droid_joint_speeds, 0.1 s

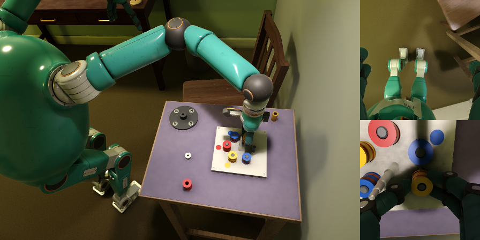R joints 121 53 108 82 81 87 46, 312 -685 44, 1 3 -100, 90 44 2, 18, tips 0 -18 145, 12 17 146, -12 18 146. L joints 143 33 -75 87 -66 96 -3, 433 -77 208, 0 0 -100, 0 -100 0, 126, tips 0 75 145, 12 -74 147, -12 -74 147. Torso joints 336. Base. Camera -117 -849 768, 41 43 -80, 59 -79 -13

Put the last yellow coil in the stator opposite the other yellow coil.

[-0.02, 0.00, 0.02, 0.00, 0.01, -0.02, 0.00, 0.97, 0.000, 0.000, 0.000, 0.000, 0.000, 0.000, 0.000, 0.000, 0.000, 0.00, 0.00, 0.00, 0.00, 0.00, 0.00, 0.00, 0.00, 0.000, 0.000, 0.000, 0.000, 0.000, 0.000, 0.000, 0.000, 0.000, 0.000, 0.000, 0.000, 0.00]
